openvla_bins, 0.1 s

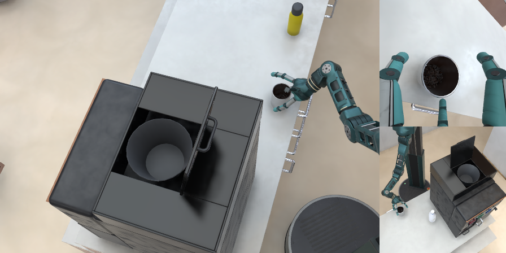R 392 -147 1933, -52 1 85, 37 -90 24, 148, tips 0 -84 153, 73 42 153, -73 42 153. Camera 1828, -10 -40 -91

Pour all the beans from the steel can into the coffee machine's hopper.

129 127 129 133 120 138 255 128 128 128 128 128 128 128 128 128
